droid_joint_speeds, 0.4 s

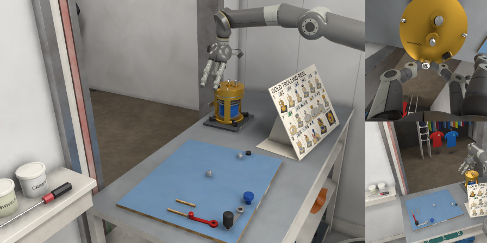R joints 5 71 -6 27 -19 87 -133, 870 -90 1006, 15 -2 -99, -16 99 -4, 17, tips 0 -22 175, 30 116 164, 0 19 177, -30 116 164. Torso joints 818. Base. Camera 98 1320 1522, 52 -75 -41, -83 -56 -4

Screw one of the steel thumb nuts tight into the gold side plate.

[-0.05, 0.05, -0.20, -0.08, 0.14, 0.07, 1.51, 0.99, 0.000, 0.000, 0.000, 0.000, -0.025, 0.016, 0.000, 0.000, 0.000, 0.000, -0.024, 0.015, 0.000, 0.000, 0.000, 0.000]
